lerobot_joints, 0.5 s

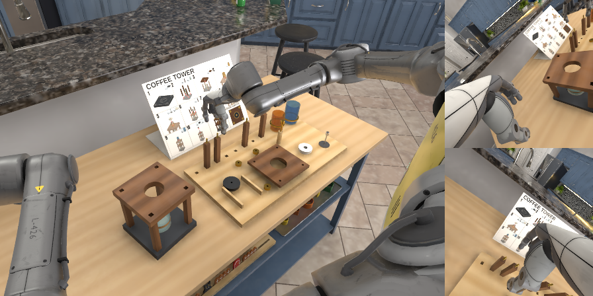R joints 49 50 -64 111 28 -84 89, 663 -215 226, -1 1 -100, 95 -31 -1, 46, tips 12 8 134, 16 93 135, 7 47 80, -11 44 71. L joints 47 55 -44 93 71 -58 0, 726 287 262, 0 0 -100, -77 64 0, 60, tips 12 -13 134, 26 -89 135, 7 -89 135, -11 -44 71. Torso joints 861. Base. Camera 186 463 836, 42 -64 -65, -83 -56 2
{"right_j1.pos": 48.9, "right_j2.pos": 49.9, "right_j3.pos": -63.8, "right_j4.pos": 111.3, "right_j5.pos": 28.4, "right_j6.pos": -84.3, "right_j7.pos": 89.1, "right_grip.pos": 44, "right_thumb_x.pos": 11.6, "right_thumb_y.pos": 8.3, "right_thumb_z.pos": 134.1, "right_index_x.pos": 16.5, "right_index_y.pos": 93.5, "right_index_z.pos": 135.4, "right_middle_x.pos": 6.9, "right_middle_y.pos": 46.7, "right_middle_z.pos": 80.2, "right_ring_x.pos": -10.6, "right_ring_y.pos": 43.8, "right_ring_z.pos": 71.3, "left_j1.pos": 47.1, "left_j2.pos": 55.0, "left_j3.pos": -43.7, "left_j4.pos": 93.3, "left_j5.pos": 70.5, "left_j6.pos": -58.0, "left_j7.pos": 0.1, "left_grip.pos": 58, "left_thumb_x.pos": 12.4, "left_thumb_y.pos": -12.9, "left_thumb_z.pos": 133.6, "left_index_x.pos": 25.7, "left_index_y.pos": -88.7, "left_index_z.pos": 135.1, "left_middle_x.pos": 6.6, "left_middle_y.pos": -88.8, "left_middle_z.pos": 135.1, "left_ring_x.pos": -10.7, "left_ring_y.pos": -43.8, "left_ring_z.pos": 71.4, "t1.pos": 861.4, "forward.pos": 0.0, "left.pos": 0.0, "turn_left.pos": 0.0}

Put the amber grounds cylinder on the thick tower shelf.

{"right_j1.pos": 40.4, "right_j2.pos": 63.2, "right_j3.pos": -59.5, "right_j4.pos": 113.7, "right_j5.pos": 29.1, "right_j6.pos": -75.8, "right_j7.pos": 88.1, "right_grip.pos": 44, "right_thumb_x.pos": 11.9, "right_thumb_y.pos": 8.1, "right_thumb_z.pos": 134.1, "right_index_x.pos": 16.5, "right_index_y.pos": 93.7, "right_index_z.pos": 135.4, "right_middle_x.pos": 6.9, "right_middle_y.pos": 47.2, "right_middle_z.pos": 79.9, "right_ring_x.pos": -10.6, "right_ring_y.pos": 43.7, "right_ring_z.pos": 71.4, "left_j1.pos": 47.2, "left_j2.pos": 55.1, "left_j3.pos": -43.7, "left_j4.pos": 93.3, "left_j5.pos": 70.5, "left_j6.pos": -58.1, "left_j7.pos": 0.1, "left_grip.pos": 58, "left_thumb_x.pos": 12.6, "left_thumb_y.pos": -12.1, "left_thumb_z.pos": 133.6, "left_index_x.pos": 25.2, "left_index_y.pos": -89.3, "left_index_z.pos": 134.9, "left_middle_x.pos": 6.6, "left_middle_y.pos": -88.6, "left_middle_z.pos": 134.8, "left_ring_x.pos": -10.7, "left_ring_y.pos": -43.8, "left_ring_z.pos": 71.5, "t1.pos": 860.3, "forward.pos": 0.0, "left.pos": 0.0, "turn_left.pos": 0.0}
